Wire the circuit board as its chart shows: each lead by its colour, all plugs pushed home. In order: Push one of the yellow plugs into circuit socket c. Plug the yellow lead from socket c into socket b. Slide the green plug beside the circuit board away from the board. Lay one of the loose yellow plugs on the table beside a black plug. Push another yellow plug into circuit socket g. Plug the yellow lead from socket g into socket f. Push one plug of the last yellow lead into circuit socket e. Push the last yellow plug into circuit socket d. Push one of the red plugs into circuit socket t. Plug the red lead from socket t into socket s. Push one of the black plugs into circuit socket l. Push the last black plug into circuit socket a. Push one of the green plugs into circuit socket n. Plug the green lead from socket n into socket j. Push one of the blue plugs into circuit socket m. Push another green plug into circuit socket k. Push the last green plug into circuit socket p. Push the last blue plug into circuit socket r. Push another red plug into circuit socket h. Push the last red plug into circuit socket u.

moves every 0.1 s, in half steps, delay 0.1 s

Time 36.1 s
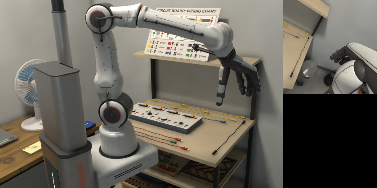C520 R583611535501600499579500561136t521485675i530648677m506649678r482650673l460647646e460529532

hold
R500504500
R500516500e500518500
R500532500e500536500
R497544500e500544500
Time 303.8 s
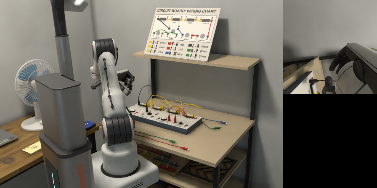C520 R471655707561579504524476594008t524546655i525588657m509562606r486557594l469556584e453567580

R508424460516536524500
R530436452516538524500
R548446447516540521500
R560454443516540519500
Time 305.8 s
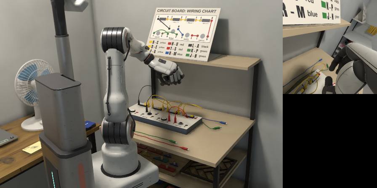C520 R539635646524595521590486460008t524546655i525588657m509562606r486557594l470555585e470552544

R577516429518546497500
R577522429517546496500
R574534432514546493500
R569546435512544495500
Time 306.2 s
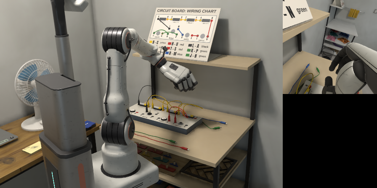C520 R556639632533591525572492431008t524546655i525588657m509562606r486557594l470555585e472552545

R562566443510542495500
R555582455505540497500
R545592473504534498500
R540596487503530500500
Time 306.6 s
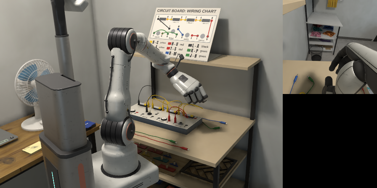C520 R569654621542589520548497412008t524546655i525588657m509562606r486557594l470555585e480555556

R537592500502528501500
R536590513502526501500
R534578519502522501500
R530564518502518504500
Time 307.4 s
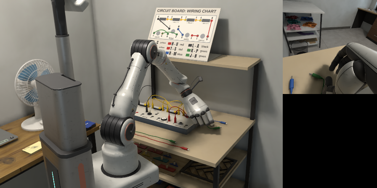C520 R582686626543590508519500402008t524546655i525588657m509562606r486557594l470555585e498573580

R500496497
hold
hold
hold
R517504502
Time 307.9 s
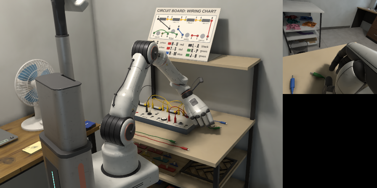C520 R582686625543590508519500402008t524546655i525588657m509562606r486557594l470555585e497572580

R536512504
R540520505502502501500
R533522505
R517524502
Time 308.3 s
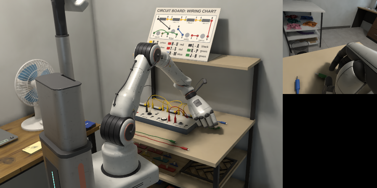C520 R589689627543590508518500402008t524546655i525588657m509562606r486557594l470555585e502577583

R506522500
R501516498
R498510499
R498506499
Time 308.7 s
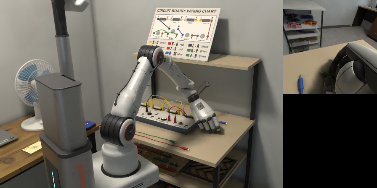C520 R591694627543590508518500402008t524546654i525588656m509562606r486557594l470555585e504579584

hold
hold
Rt500504501i500496501
hold
Ri500496500
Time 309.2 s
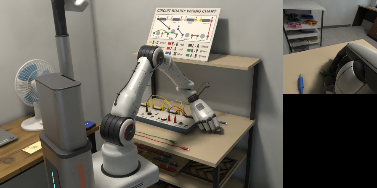C520 R591694627543590509518501402003t525549655i525584657m509562606r486557594l470555585e504579584

Rt499503500i500495500
hold
Rt499503500i500495500
R498500496t499503500i500495500
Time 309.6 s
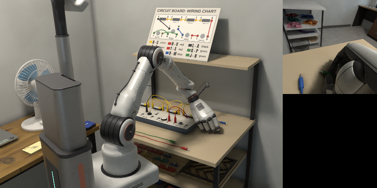C520 R591694627543590509519501402000t525551654i526580657m509562606r486557594l470555585e504579584

R498494496t499499500i500499500
R498488496t500501498i501498498m500500499r500500498l500501499
R500482497t501504497i501496497m500499495r500500496l501500496
R498478499t501504498r500500496l501501496
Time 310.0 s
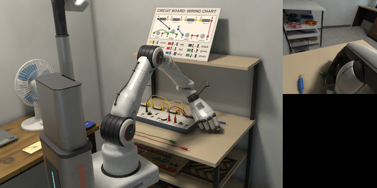C520 R591691627543590509518501402000t525551654i526579656m509561602r486557591l470556582e503578583

R498476499t500503499i500497499m500500495r500500496l501501496
R500476497m500500495r500500496l501501496
R500474497r500500496l500501497
R501480498t500503499m500500496r500501496l500501497
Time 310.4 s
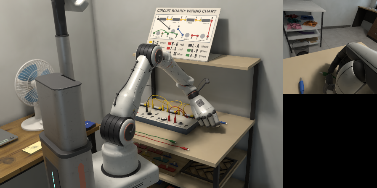C520 R591686627543590509519501402000t525551654i526579656m509561597r486557586l470557577e502576582

R500488500m500501496l500501497
Rr499501497l500501498
hold
Rt500504499m500501499r499502498
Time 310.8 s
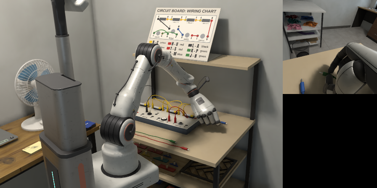C520 R591685627543590509518501402000t524551654i526578656m509562593r486558583l469558575e502576582

R503492487497496497500
R513480469491492495500i501496499m500501498r500502498l500500499
R522466450485488493500t501505498
R527454438482484490500t501506497i501495498m500500498r500501498l500501498
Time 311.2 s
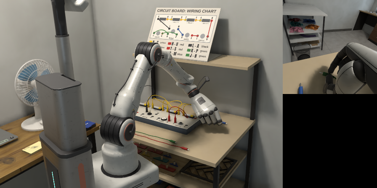C520 R594682621546589506524494403000t524551655i526578657m509564591r486560581l469558574e501573578

R527444431481482489500t501507497i501494497m500500498
R530436425476480488500t501508496i501493496r500501498
R527426423474480488500t501509496
R520420428474480488500i501492495
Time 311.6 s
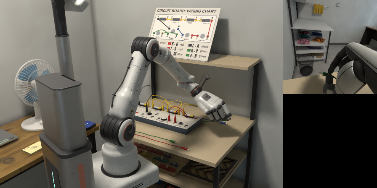C520 R600668606552586499537476410000t524551655i526578657m510564590r486561580l469559573e497565568

R516412435475482486500
R511408444478486489500t501510495
R506400450478488492500
R498398453477492493500
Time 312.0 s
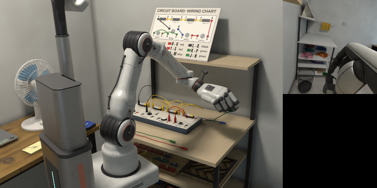C520 R603648593558581492546459421000t524551655i526578656m510564590r486561580l469559573e488557555

R489402454477494493500
R479408451477496496500
R464424440476500500500
R449444430475502505500
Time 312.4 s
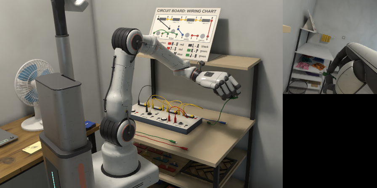C520 R598628581560578481549446432000t524551655i526578656m510564590r486561580l469559573e478553544

R436464424475504508500
R426478423475506510500
R421490427475506513500
R417498428475508513500
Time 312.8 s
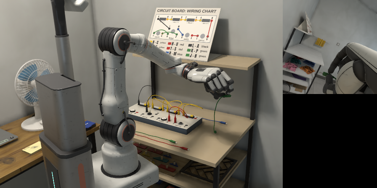C520 R580623562552577464552437442000t524551655i526578656m510564590r486561580l469559573e467551531

R411504434475508513500
R407508446476506516500
R402510461476504519500
R399512479475502520500
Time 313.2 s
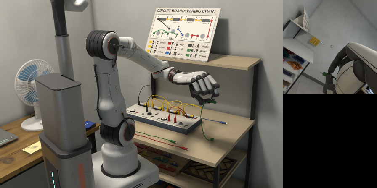C520 R562624552545575451557434451000t524551655i526578656m510564590r486561580l469559573e459552520

R400512506476496522500
R408514534480488520500
R412514556483480520500
R419510570487476518500
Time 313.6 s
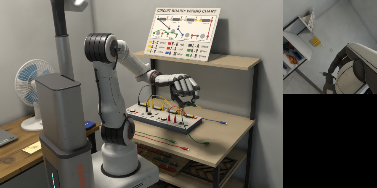C520 R541626558542571444569435468000t524551655i526578656m510564590r486561580l469559573e461553514

R425506575490472518500
R425504578491470516500i501493497
R422502578493466515500
R425502575494464513500
